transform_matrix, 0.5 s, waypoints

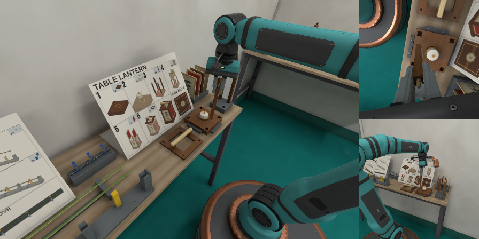R 434 -12 989, 0 -1 -100, 83 55 0, 14. Base. Camera 82 524 1372, 54 -53 -66, -66 -75 6
matrix: -0.554 0.832 0.005 0.434 0.832 0.555 -0.005 -0.012 -0.007 0.001 -1.000 0.989; gripper: 0.014
base: 0.000 0.000 0.000

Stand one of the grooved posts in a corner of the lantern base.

matrix: -0.151 0.988 0.004 0.426 0.988 0.151 0.000 0.014 -0.001 0.004 -1.000 0.969; gripper: 0.000
